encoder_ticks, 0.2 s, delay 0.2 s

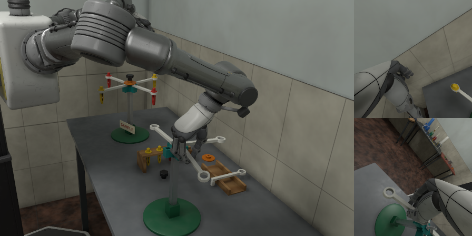R joints 98 116 -125 93 -66 96 -10, 303 -602 275, 18 19 -97, -98 15 -15, 7, tips 17 38 134, 25 61 135, 7 61 135, -11 47 60. L joints 68 62 -44 119 62 -93 64, 658 230 432, 0 0 -100, -100 0 0, 104, tips 9 10 133, 25 -112 135, 7 -113 135, -11 -113 131. Torso joints 767. Base. Camera -200 -1175 705, 57 72 -39, 80 -60 5
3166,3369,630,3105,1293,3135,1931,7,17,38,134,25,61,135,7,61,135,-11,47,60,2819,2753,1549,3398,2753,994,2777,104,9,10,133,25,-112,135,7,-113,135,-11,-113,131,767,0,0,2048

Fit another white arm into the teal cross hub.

3150,3291,642,3097,1255,3208,2037,0,14,59,126,23,50,130,6,52,131,-11,46,60,2819,2752,1549,3397,2752,994,2777,104,9,10,133,25,-112,135,7,-113,135,-11,-113,131,767,0,0,2048
